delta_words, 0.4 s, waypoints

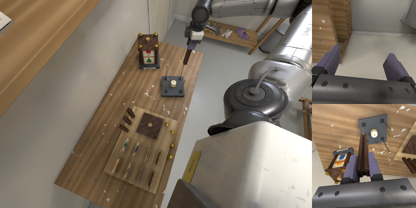R 186 494 532, 0 100 0, -1 0 -100, 21. L -346 574 -460, 0 100 0, -46 0 -89, 94. Base. Head -62 68. Camera 861, 0 93 37, 100 0 0

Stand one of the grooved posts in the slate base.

R down 10 away 2 tipaway 0 close 21 L right 1 away 1 B500500500
